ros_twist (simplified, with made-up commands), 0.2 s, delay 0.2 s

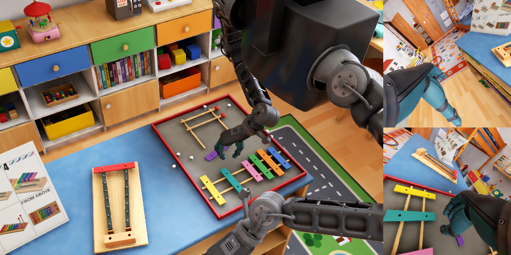R 110 -90 72, 1 -4 -100, 87 -49 3, 26, tips 15 27 124, 23 67 125, 6 68 126, -10 40 66. L 429 318 239, 0 0 -100, -100 0 0, 96, tips 15 12 123, 21 -106 124, 4 -106 125, -13 -107 122. Camera 716 664 1171, -36 -61 -71, -86 50 1

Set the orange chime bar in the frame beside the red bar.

right_twist: {linear: {x: -0.199, y: 0.093, z: -0.001}, angular: {x: 0.02, y: 0.00, z: 0.74}}
right_gripper: {position: 0.026}
right_thumb: {thumb_x: 0.000, thumb_y: 0.000, thumb_z: 0.000}
right_index: {index_x: 0.000, index_y: 0.000, index_z: 0.000}
right_middle: {middle_x: 0.000, middle_y: 0.000, middle_z: 0.000}
right_ring: {ring_x: 0.000, ring_y: 0.000, ring_z: 0.000}
left_twist: {linear: {x: 0.000, y: 0.000, z: 0.000}, angular: {x: 0.00, y: 0.00, z: 0.00}}
left_gripper: {position: 0.096}
left_thumb: {thumb_x: 0.000, thumb_y: 0.000, thumb_z: 0.000}
left_index: {index_x: 0.000, index_y: 0.000, index_z: 0.000}
left_middle: {middle_x: 0.000, middle_y: 0.000, middle_z: 0.000}
left_ring: {ring_x: 0.000, ring_y: 0.000, ring_z: 0.000}
